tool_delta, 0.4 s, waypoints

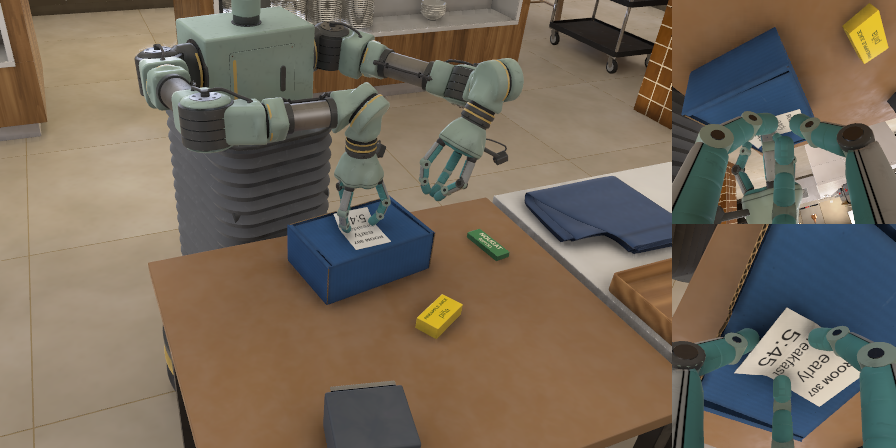R 72 712 1082, 0 100 -1, 52 -1 -85, 50, tips 0 -33 146, 28 16 147, -30 15 147. L 221 640 1082, -43 87 -26, 58 4 -81, 13, tips 0 14 147, 13 -7 147, -12 -7 146. Base. Camera 815, 2 56 83, 100 -4 0

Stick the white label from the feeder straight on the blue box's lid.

R500501500500502500523t500490500i514509499m493506500 L500500500500501500501t500500500i500500500m500500500 B500500500
